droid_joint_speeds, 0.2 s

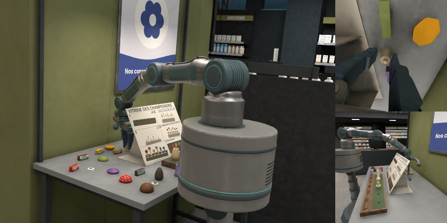R joints 27 89 36 -11 53 96, 685 -375 30, -3 -16 -99, 89 -44 5, 35. Torso joints 423. Base. Camera -357 1223 569, 44 -88 -17, -89 -46 7

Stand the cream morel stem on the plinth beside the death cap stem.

[0.00, 0.02, -0.05, 0.01, 0.04, -0.01, 0.87, 0.000, 0.000, 0.000, 0.00]
